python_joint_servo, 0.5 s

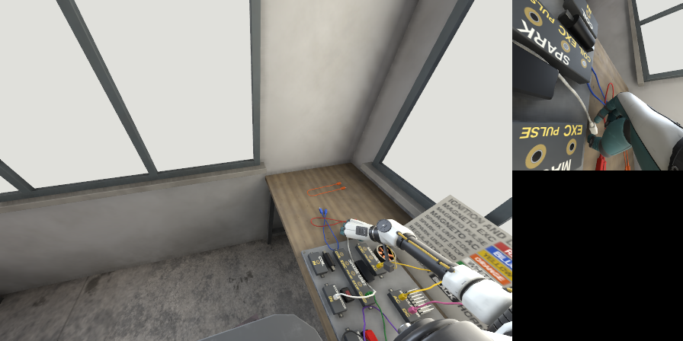R joints -18 61 84 102 -32 -100, 385 -544 18, 43 -28 -86, 55 84 0, 12, tips 15 28 124, 15 66 125, 6 43 74, -10 41 66, -22 39 60. Torso joints 442. Base. Camera 84 -41 738, 75 -19 -63, -25 -97 -1
arm.servo_j([-0.308, 1.071, 1.471, 1.781, -0.561, -1.739])
arm.gripper.move(0.012)
arm.move_thumb(0.015, 0.028, 0.124)
arm.move_index(0.015, 0.066, 0.125)
arm.move_middle(0.006, 0.043, 0.074)
arm.move_ring(-0.010, 0.041, 0.066)
arm.move_little(-0.022, 0.039, 0.060)
torso.move(0.442)
base.move(0.000, 0.000, 0.000)

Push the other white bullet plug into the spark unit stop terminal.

arm.gripper.move(0.001)
arm.move_thumb(0.015, 0.035, 0.124)
arm.move_index(0.015, 0.058, 0.125)
arm.move_ring(-0.010, 0.040, 0.065)
arm.move_little(-0.021, 0.039, 0.060)
